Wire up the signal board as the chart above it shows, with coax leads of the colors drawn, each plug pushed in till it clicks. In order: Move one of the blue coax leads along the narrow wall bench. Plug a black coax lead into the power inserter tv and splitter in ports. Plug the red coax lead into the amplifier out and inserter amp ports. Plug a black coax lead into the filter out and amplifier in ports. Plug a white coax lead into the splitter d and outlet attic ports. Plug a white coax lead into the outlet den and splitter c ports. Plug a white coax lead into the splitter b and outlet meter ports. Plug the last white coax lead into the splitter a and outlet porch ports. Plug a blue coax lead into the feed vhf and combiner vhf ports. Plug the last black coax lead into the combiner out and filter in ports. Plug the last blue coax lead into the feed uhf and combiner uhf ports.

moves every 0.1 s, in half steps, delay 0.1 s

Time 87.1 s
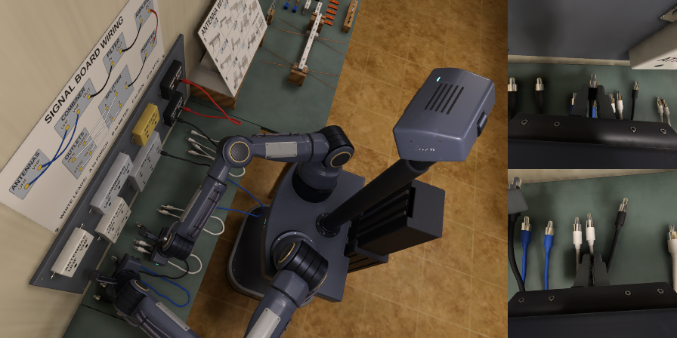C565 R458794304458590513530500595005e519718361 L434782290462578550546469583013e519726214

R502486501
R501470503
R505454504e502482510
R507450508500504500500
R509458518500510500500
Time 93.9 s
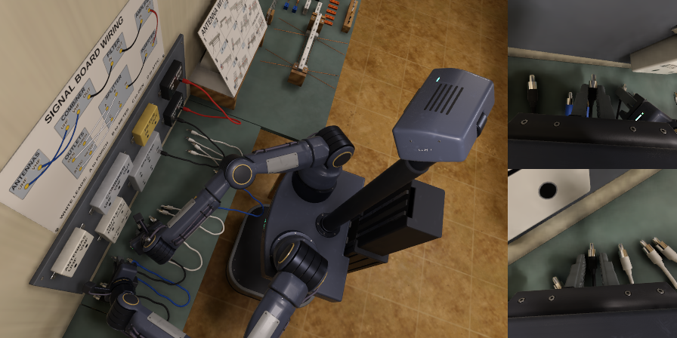C565 R446794319462582543574500567022e522725348 L434782290469571564542450576013e520735214

hold
hold
hold
hold
hold
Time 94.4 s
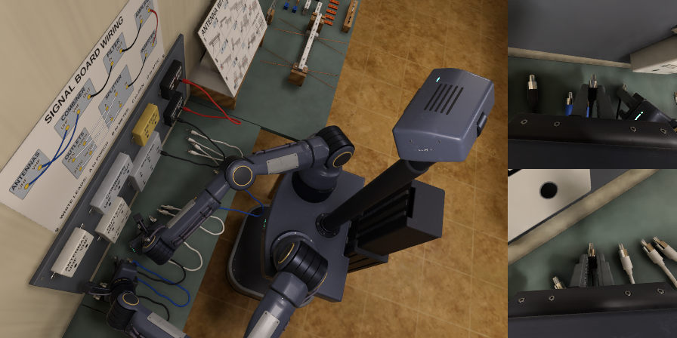C565 R446794319462582543575500566012e522726348 L434782290469571564542450576013e520735214

hold
R504490502 L502494501
R504476502 L504488502
R503464504e499488511 L504480502
R503456504499498502500e498478514 L504468502
R505446509499496502500e495466520 L505452507497500501500
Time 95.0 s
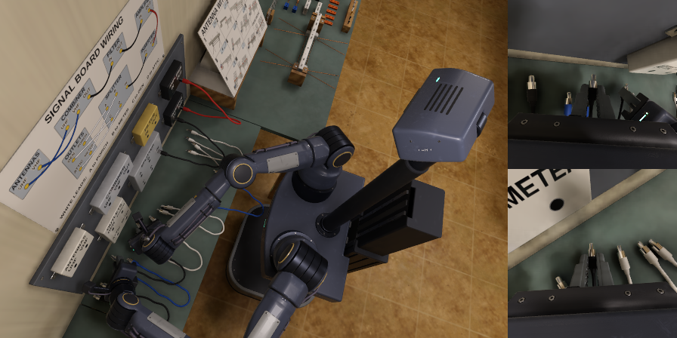C565 R446790319462582543575500567012e522723349 L434780290469571564542450576013e520734213

R508428515500494500500 L508434515496498503500
R513418528500492500500 L513424528494496504500e498448504
R519414543502490501500 L521420544494496504500
R528416558502488501500 L529422559493496505500
R534424567500486500500 L535432566493496505500
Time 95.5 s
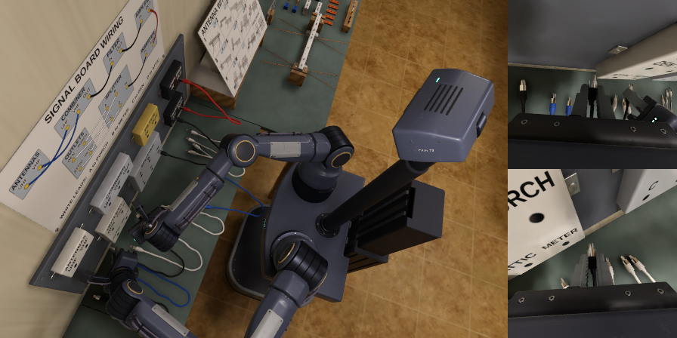C565 R448771324458581540570500571012e521708361 L436763296466572560541454579013e519722214

R539430576500486500500e519434603 L541436582493498505500e491426529
R540440579500486500500e525444601 L542450578491494505500e490428535
R542446583502486501500e535446597 L545454582492494507500e489426541
R544450583503486499500e543448594 L547458583492496507500e487426549
R545454586501486498500e552452594 L548460585491496505500e486430557
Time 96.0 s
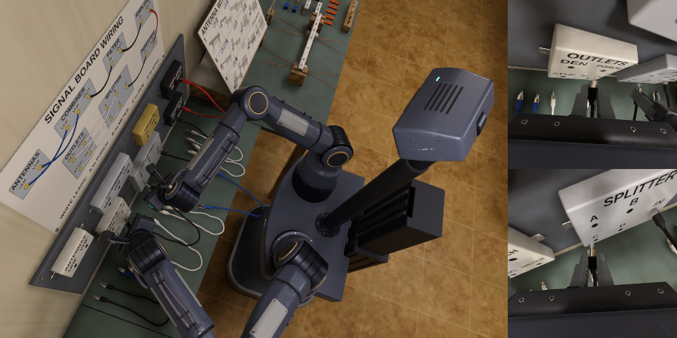C565 R458754344452580535560501580012e528690388 L446748315460575552539462584013e517700222

R542454587500486500500e560456591 L545462586491494505500e482436565
R542454592500488500500e569458587 L544464588493494505500e480444570
R542454589500488500500e573462579 L543464585493496505500e479452572
R540454588500488500500e580464574 L542462587492496503500e476460577
R538456587502488501500e584468565 L541460586492496503500e477468580
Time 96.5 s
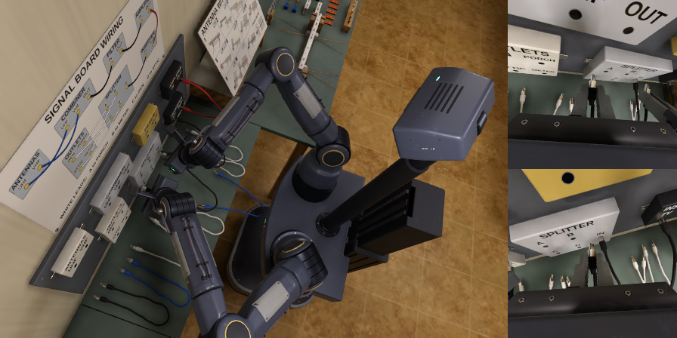C565 R469742367448580529549500587012e545677412 L457739338454576545537471588013e513684240

R535454588502488501500e590470557 L540458588494496504500e475476584
R533450589500490500500e594474550 L535456588493496505500e476480586
R529448587500490500500e594476541 L532456586494496504500e479486590
R527450586500490500500e589480532 L528456585494496504500e483490591
R521454577500492500500e575486523 L523460576496496505500e486494584
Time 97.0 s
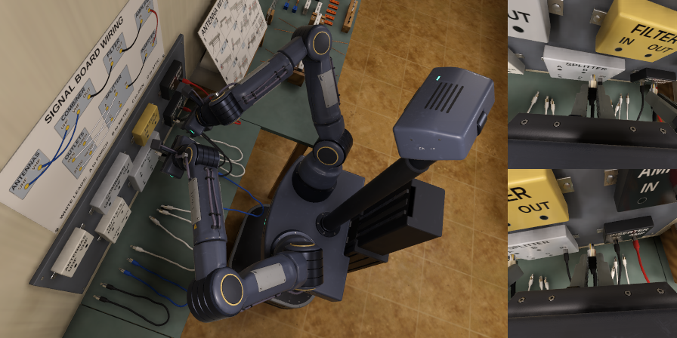C565 R477729391444580524539500592012e570669426 L467728362450578538534478591013e507677262

R515458565501492503500e557490514 L515462565496498505500
R507468546502494501500 L509472546496498503500
R502478532500496500500 L503482530
R498488517500498500500 L499492515
L500494504500500500500
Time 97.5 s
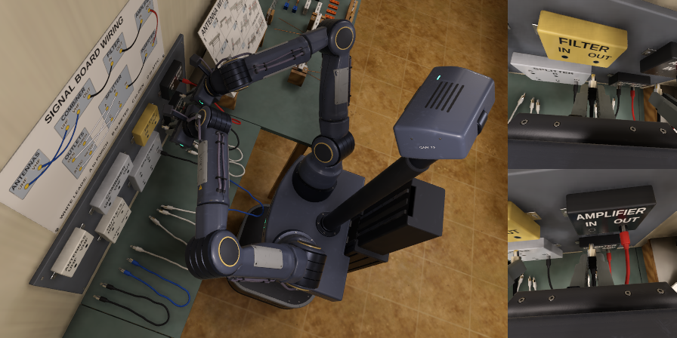C565 R480720407443579520533500594012e584667430 L470720378447578533532482593013e505676280

hold
hold
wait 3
R502500496 L501500498
L500500496
hold
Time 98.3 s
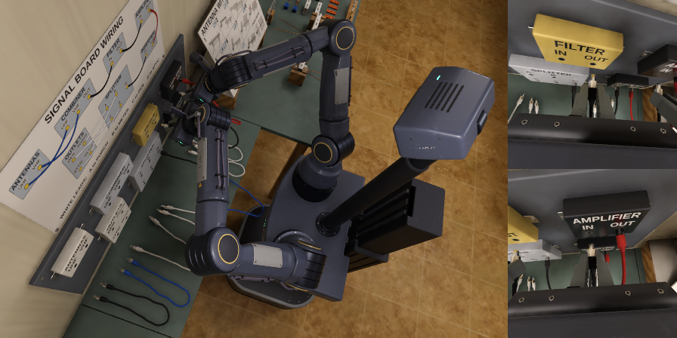C565 R480720407442579520533500594012e584667430 L470719378447578533532482593013e505676280

hold
L503498499
R501498498
R498496499 L497498501
R493496501500498500500 L493498501
R490498502 L489498499
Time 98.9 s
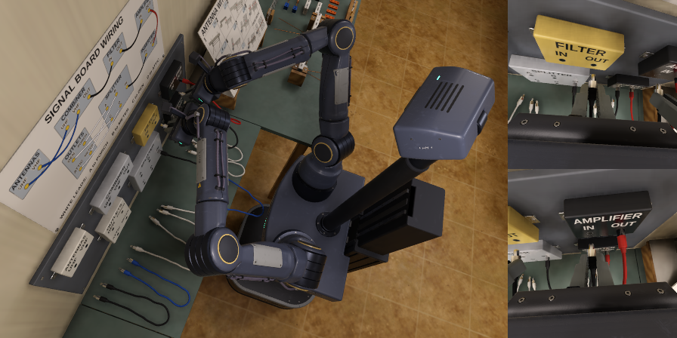C565 R479719407442579520533500594012e583667430 L469720378447578533532482593013e505676280

R490500502 L489498499
R490498502 L490498502
R490498502 L492498503
R492498503 L490498502
R490498502 L490498502
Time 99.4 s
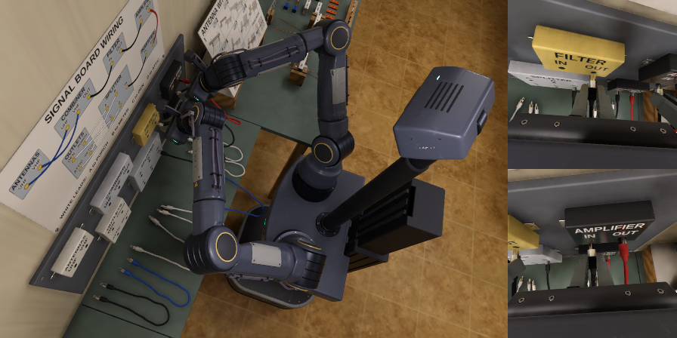C565 R476720409442579520532500595012e580668431 L465719379447578533532482593013e504677281

R490498502 L490498502
R490498502 L490498502
R489498504 L488498503
R487498505 L485498504
R487498505 L485498504
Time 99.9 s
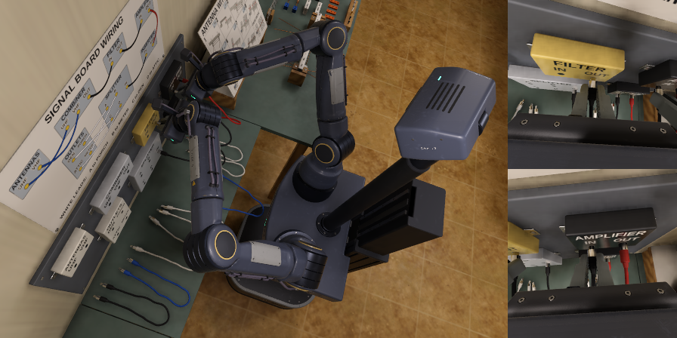C565 R474719409443580519532500595012e578670431 L464719380448579533532483593013e503678283

R484498506 L482498505
R481498507 L480498506
R481498507 L480500506
R489500504 L488498503501498503500
R495500502501500503500 L493498501501500503500
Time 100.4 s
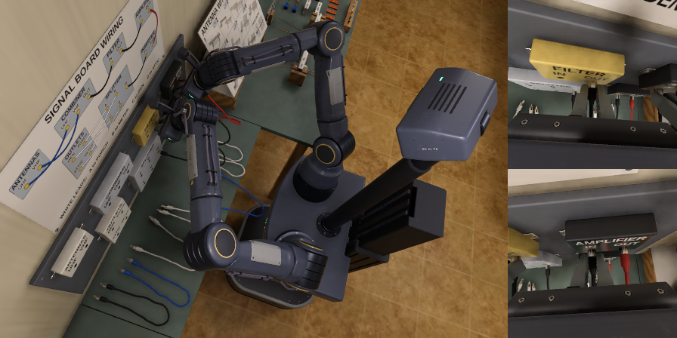C565 R473719409444580519532500595012e576670431 L463719380448579532532483593013e503678284

R500500500500500500500 L498498499500500500500
R503500499499500497500 L501498498
R505500498 L504498497500500500500
Le496506500
hold
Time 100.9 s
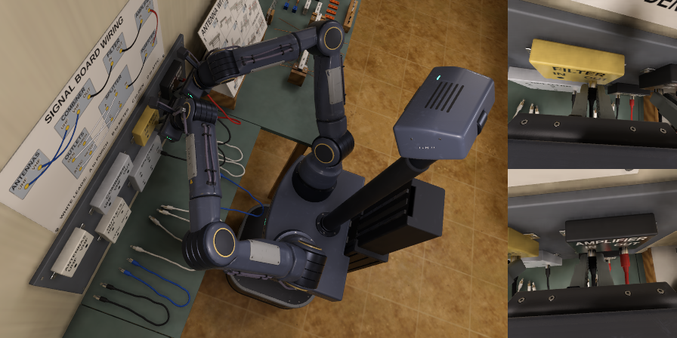C565 R473719410444581519532500595012e577670431 L463719380449580532532483593013e503678284

hold
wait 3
L504498495
hold
hold
L504498497500500500500
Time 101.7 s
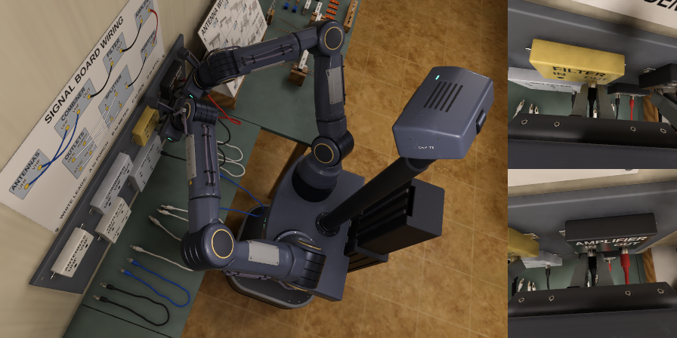C565 R473719410444581519532500595012e577670431 L463719380449579533532483593013e503678283

hold
hold
hold
L503498499
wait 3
R505498498499500497512 L504498497500500500512
hold
hold
L501498498
R504496497 L501496498
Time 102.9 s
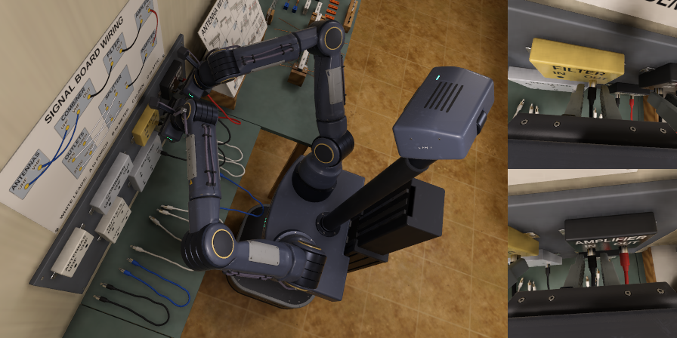C565 R473719409445581519532500595024e577670431 L463719380449580532532483593025e503678283

R509488495 L510486494
R516476490 L518474486
R521470484500502500500 L520470476
R518470471500504500500 L518474467
R514476449500506500500 L511476445
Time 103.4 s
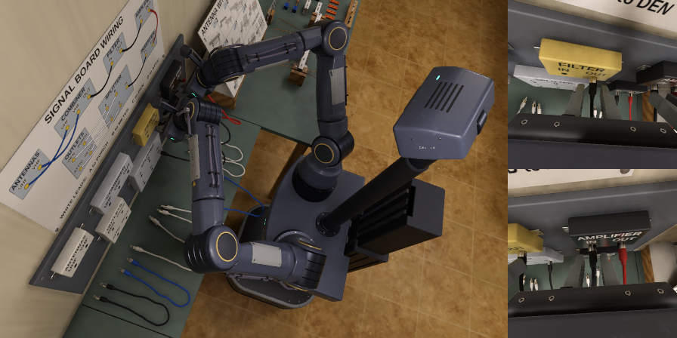C565 R476715407445581519533500594024e580667429 L466714377449579532532483593025e506675279

R511482427500506500500 L505482425499500497500e519488434
R506488405500508500500 L498486403e526490415
R502498394500510500500 L493494395e536490406
R497508392502510501500 L489504393e542492407
R493518395500510500500 L487516394e543498412
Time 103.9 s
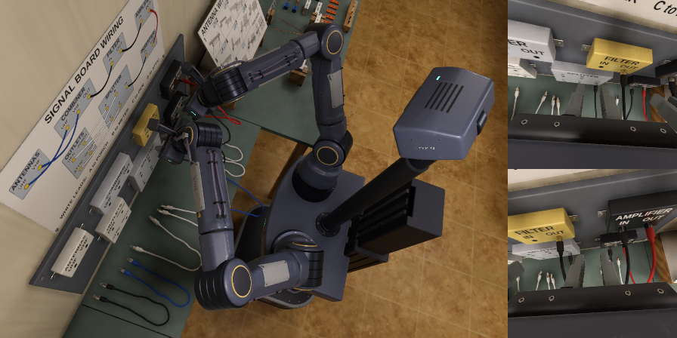C565 R478712388446581523539500592024e572665422 L466711357449580532532483593025e512672262

R488530396500510500500 L480528395e542504418
R487542403500510500500 L478540403e537510427
R484556408500510500500 L475554410e529518434
R483564416500510500500 L476562417e521524443
R482574422500508500500 L475572423498500499500e514530449
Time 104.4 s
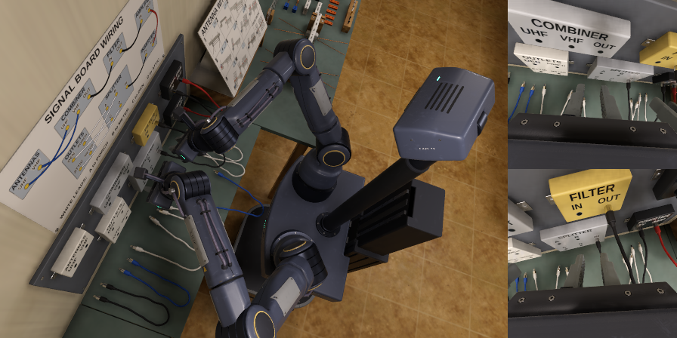C565 R474723359449581529549500587024e548671404 L459722328450580532532482593025e524675237

R481578429497508501500 L476576431e507534457
R483586434497508501500 L473582436e501538461
R480588439500506500500 L473586440e496540462
R480590444500506500500 L476588444e491544467
R482590449500506500500 L478588449
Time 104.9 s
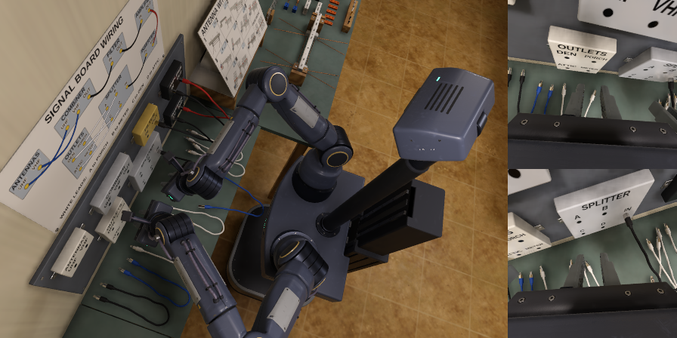C565 R469743342452582532555500584024e535680391 L453741312450580532532483593025e525683228

R484596450499506502500e458560444 L477592451
R483594452499504502500e462564446 L479592452
R483596456498504499500e466566446 L480592455
R483588461498504499500e472564447 L481586457
R486576469499504502500e480556455 L484574464500500500500
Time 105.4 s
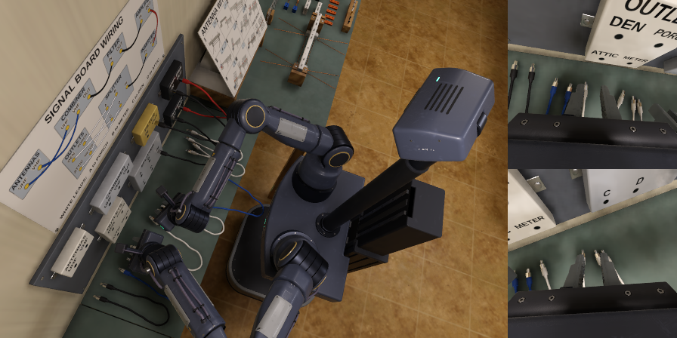C565 R463769329454582534559500581024e524695375 L446766298450580532532483593025e522696221

R490564475e484548464 L489562468
R494542486499502502500 L493540479
R497528492 L496524485
R499512497 L499510493
L503502499
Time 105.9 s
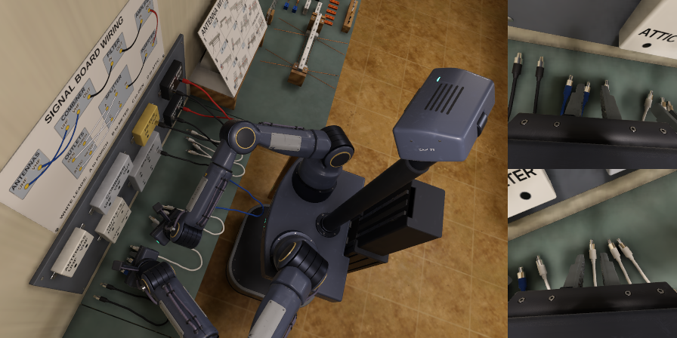C565 R460784323454582535561500579024e521706367 L443781291450581532532483593025e521705218

R502498501500500500500
hold
L502498501
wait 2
R503496504 L503498504
L502498505
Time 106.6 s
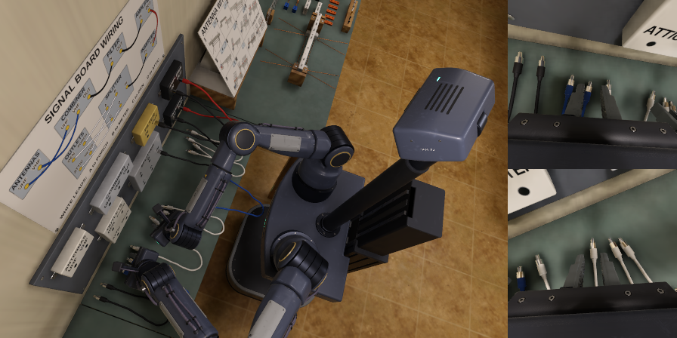C565 R460784323455582535561500579024e521706366 L443781291450581532532483593025e521705218

R503496504
hold
hold
hold
Re495516506
Re490532517
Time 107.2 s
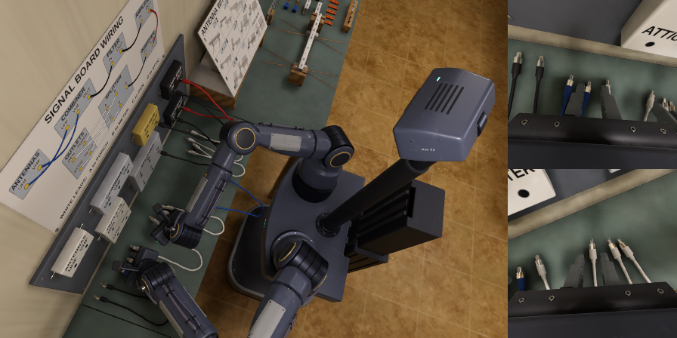C565 R460784323454582535561500579024e520707367 L442781291450581532532483593025e520705218

Re485548522
Re487550523
Re489552519
Re491548514
Re494540508 L502498501
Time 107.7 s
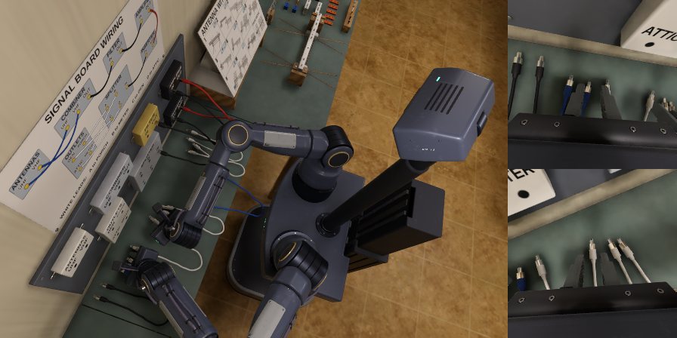C565 R460784323455582535561500579024e518717372 L442781291450581532532483593025e520705218

hold
hold
hold
R497510507500500500497
R490522511
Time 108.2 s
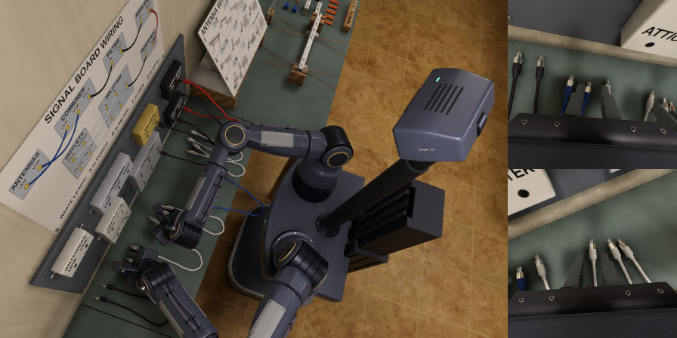C565 R460785324455582535561500579024e517722374 L442781291450581532532483593025e520705218

R486534515
R484538515
R490532511
R497522507
hold
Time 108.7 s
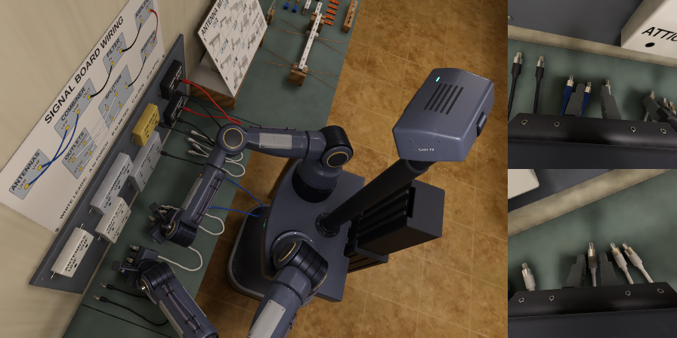C565 R457793326455582536562500579021e517726374 L442781291450581532532483593025e520705218

R501502503
hold
R502498501
R502498501500498500479 L502498501500500500497
hold
hold
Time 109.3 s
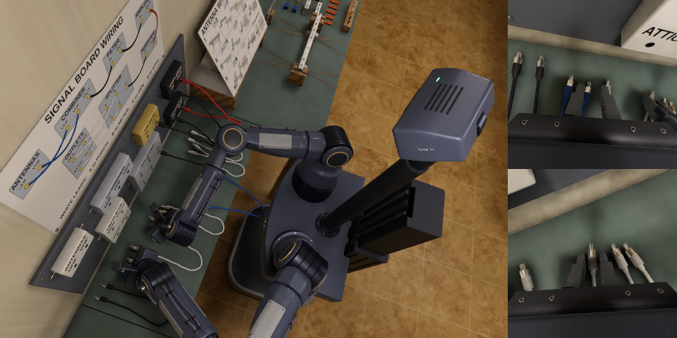C565 R456794327455582535561500579021e517726374 L442781291450581532532483593025e520705218

hold
hold
hold
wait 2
R502484501
R504472502 L504498502
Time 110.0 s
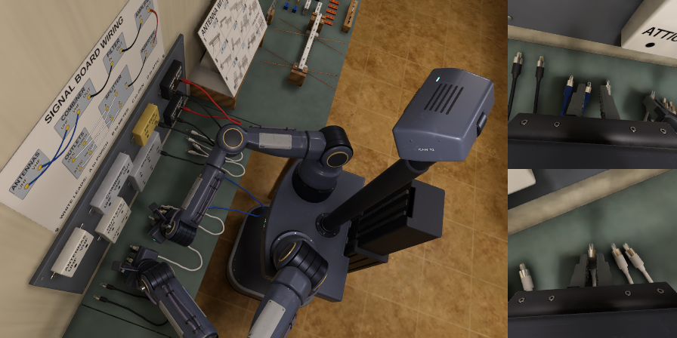C565 R456794327455582535561500579012e517726374 L442781291450581532532483593022e520705218

R505462503496500503500e500488513
R507462508493500505500 L505498504
R511470514489500508500 L509498513497498501500
R514480518486500511500 L517500524495494502500
R518492522482498514500 L525500532490490502500
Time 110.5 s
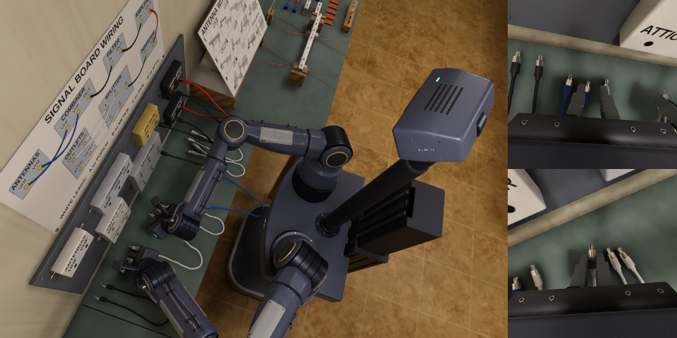C565 R458785328451582530561507579012e517722383 L443781293450581531531484594022e519704220

R521494526479498516500 L528500534485486504500
R521496526480498515500 L524500529482484505500
R517496519483498512500 L516502521482484505500
R511496514487500509500 L509510513488488503500
R509498509491500505500 L504512511492492503500
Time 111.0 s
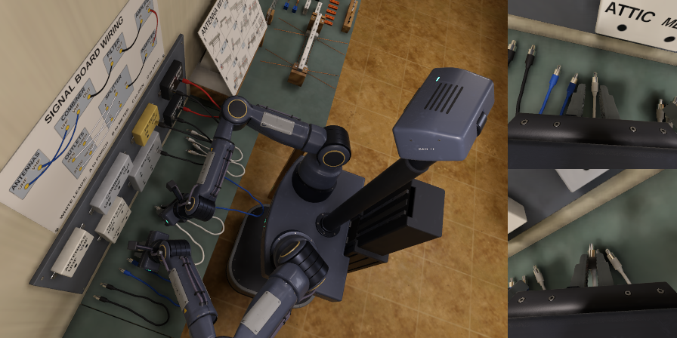C565 R462784334440579516557528577012e520721398 L449782300444582513519498598022e511702228

R506498505496500503500 L504508506
hold
hold
L502498501
hold
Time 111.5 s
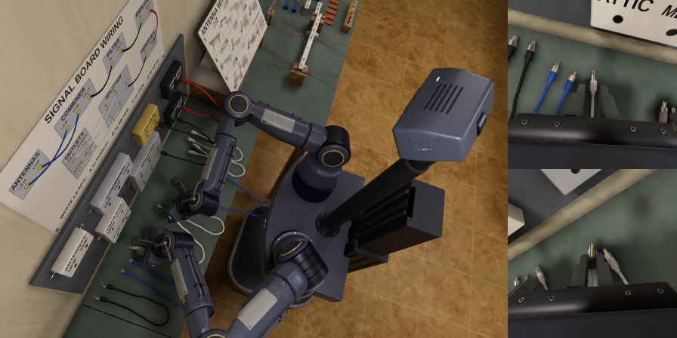C565 R463784335439578514557531576012e520721400 L449784301443582509517500599022e509703229

hold
L496504503e494514499
L489516504500498500500
L484528506500494500500
L482538509
L485534508500496500500
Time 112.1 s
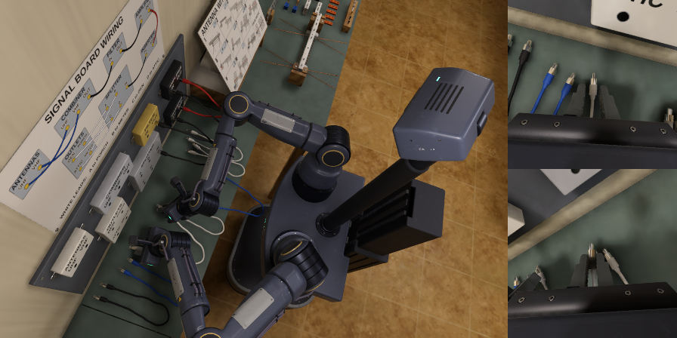C565 R463784335439578514557531576012e520721400 L446789302443582508514500599022e507707230

L491524505
R502498501 L497512501
hold
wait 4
L502498501500500500479
hold
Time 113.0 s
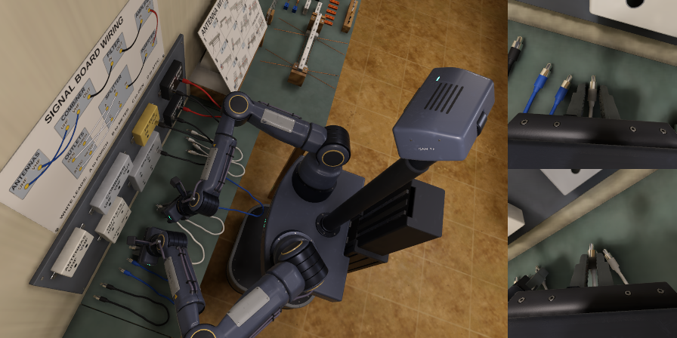C565 R463784335439578514557531576012e520721400 L444794302443582507513500599022e504712232

hold
hold
hold
hold
R502496501 L502494501
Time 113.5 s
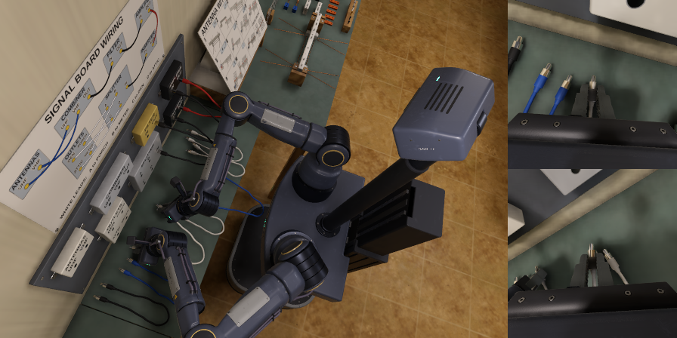C565 R463784335439578514557531576012e520721400 L444794302443582508513500599013e504712232

R502492501 L502482501
R503486504500498500500e502498505 L504470502
R504480506503496499500e503496508 L504464502500502500500
R505474513505494498500 L504460500499506502500
R507466521509490495500 L506454496501508503500
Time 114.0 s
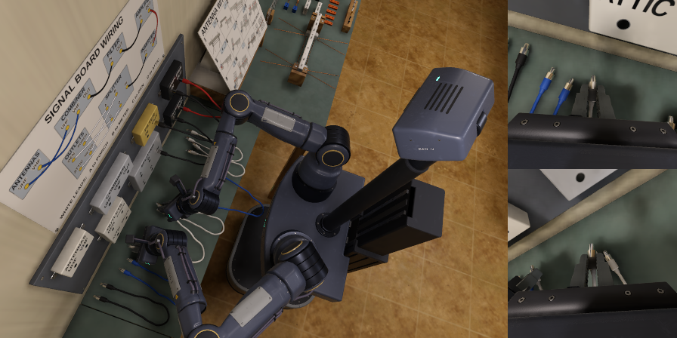C565 R463781335439578514555530578012e520720401 L444788302443582508514500599013e505708232

R510460534515486492500 L510448494501510503500e528466483
R514454545520480492500 L511438490501512503500e538456481
R512452553521478493500 L512434493501514503500e541452484
R510452562521478493500 L510434498501514503500e537456489
R505460567521480493500 L505444507501514503500e524470496
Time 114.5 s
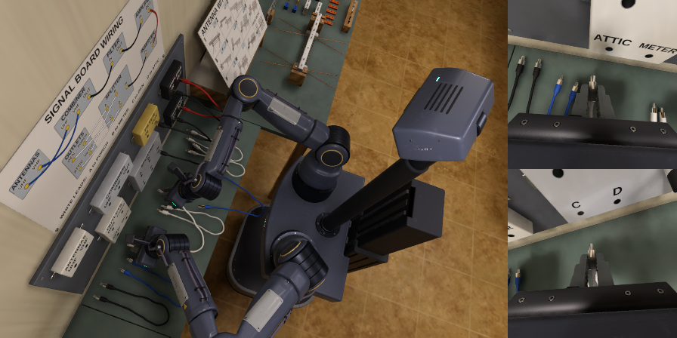C565 R465769348442580517541511590012e526708410 L446771300443580516526500597013e515695227

R500474564518484495500 L498462517501510503500
R496488554512490497500 L492478521499508502500
R493496537508494497500 L491490518499506502500
R494498522 L495498511
R498498508502498501500 L497498505
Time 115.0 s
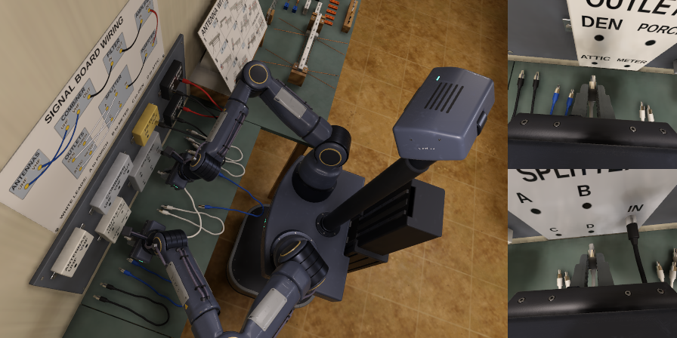C565 R464766360443580520533500595012e531704417 L444766304443580520532500595013e515693229

R501498503 L501498503
hold
hold
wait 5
R499500502 L499498502
R496500503 L495496502
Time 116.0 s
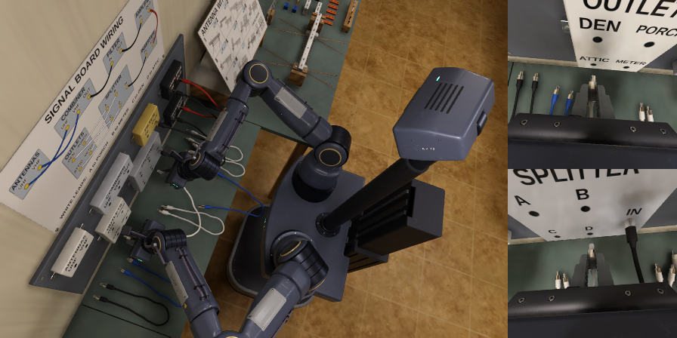C565 R463766360442579520532500595012e531704417 L444766304443579520532500595013e515693229

R494498504 L492496503
R491498505500502500500e497510501 L491498505
R491498505 L491498505
R491498505 L491498505
R491496505 L491496505
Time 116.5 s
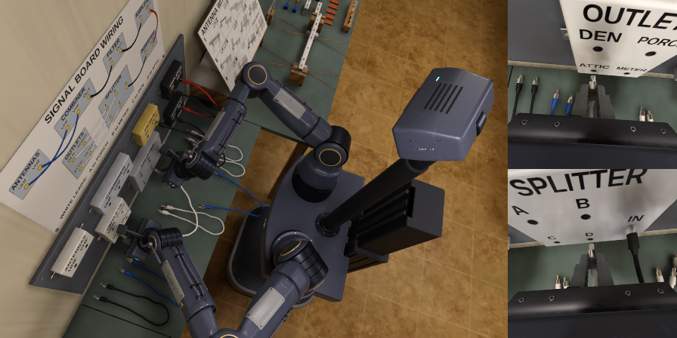C565 R461766361443579520533500594012e531706417 L441766305443580520532500595013e514694230

R491498505 L493498505
R491498505 L491498505
R491498505 L491498505
R490498506 L491498505
R489498508 L488498506
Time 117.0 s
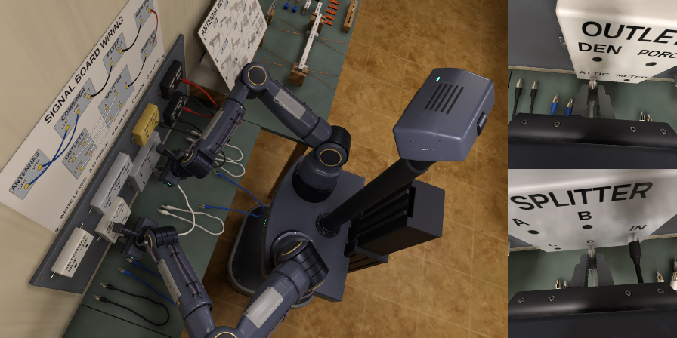C565 R458766362443580520533500594012e530706417 L439766306443580519532500595013e512695231

R488498507 L486498506
R485498508 L486498506
R482498509 L483498507
R482498509 L480496508
R482498509 L480496508
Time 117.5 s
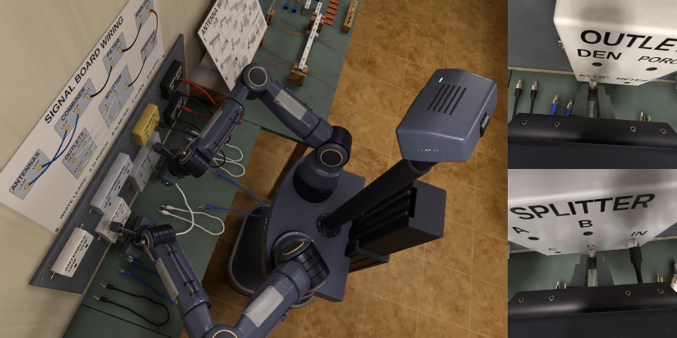C565 R456766362443580520533500594012e530706416 L438766306444581519532500595013e511696232

R490498506499500502500 L483496507
R496498505499500502500 L491498505501500503500
R498498504500500500500 L499498502
R503498504 L504498502500502500500
R504498502500500500500 L504498500
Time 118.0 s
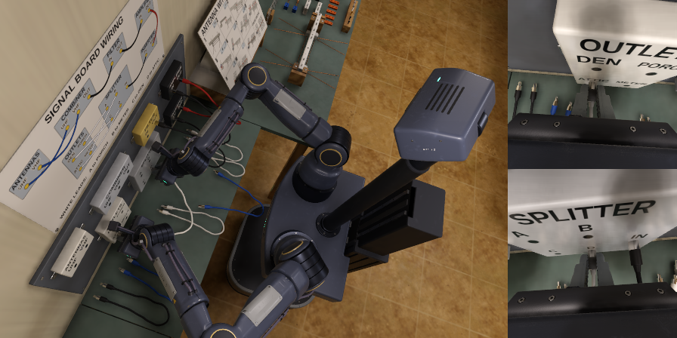C565 R456765362445581519533500594012e530706416 L437765307444581519532500595013e510695233

L504498500500500500500
hold
hold
R504498502500500500512 L504498502498500499512
hold
hold
